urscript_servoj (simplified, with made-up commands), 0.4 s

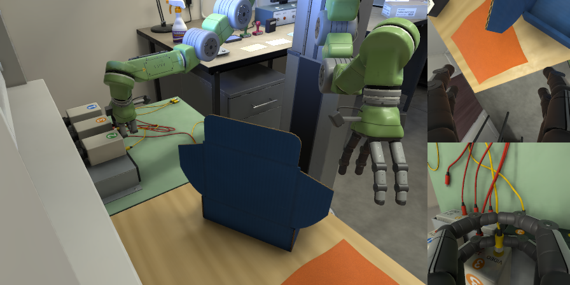R joints -13 37 14 42 112 124 56, 626 -181 85, -2 -43 -90, -1 90 -43, 0, tips 19 -7 131, 18 5 132, -18 11 129, -18 -11 130. L joints 50 -27 72 82 128 138 136, 350 519 220, 22 26 -94, -48 -81 -34, 126, tips 18 74 147, 18 -74 147, -18 -74 147, -18 74 147. Torso joints 714. Base. Camera 838 744 619, -44 -71 -55, -84 54 -2
right: servoj([-0.2204, 0.6521, 0.2476, 0.7327, 1.9599, 2.1577, 0.9836])
right: rq_move(255)
right: set_thumb([0.019, -0.007, 0.131])
right: set_index([0.018, 0.005, 0.132])
right: set_middle([-0.018, 0.011, 0.129])
right: set_ring([-0.018, -0.011, 0.130])
left: servoj([0.8750, -0.4712, 1.2653, 1.4364, 2.2295, 2.4038, 2.3797])
left: rq_move(0)
left: set_thumb([0.018, 0.074, 0.147])
left: set_index([0.018, -0.074, 0.147])
left: set_middle([-0.018, -0.074, 0.147])
left: set_ring([-0.018, 0.074, 0.147])
set_torso([0.714])
set_base([0.000, 0.000, 0.0000])

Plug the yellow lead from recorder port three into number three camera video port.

right: servoj([-0.2133, 0.7811, 0.1511, 0.6392, 2.0162, 2.0628, 1.0563])
right: set_thumb([0.019, 0.013, 0.115])
right: set_index([0.018, -0.025, 0.104])
right: set_middle([-0.018, -0.015, 0.108])
right: set_ring([-0.018, 0.016, 0.108])
left: servoj([0.8650, -0.4605, 1.2602, 1.4265, 2.2252, 2.4006, 2.3884])
set_base([0.000, 0.000, -0.0005])
